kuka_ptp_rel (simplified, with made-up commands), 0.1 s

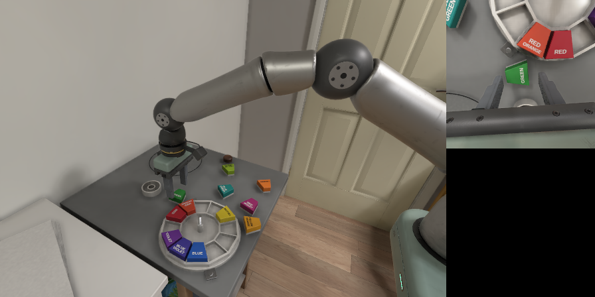R joints -12 56 1 61 0 63 10, 698 146 875, 0 0 -100, -4 100 0, 54. Torso joints 494. Base. Camera 353 525 1302, 40 -76 -51, -88 -48 3

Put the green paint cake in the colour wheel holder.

PTP_REL {A1 0.18, A2 0.20, A3 0.09, A4 -0.14, A5 -0.07, A6 0.00, A7 -0.60}
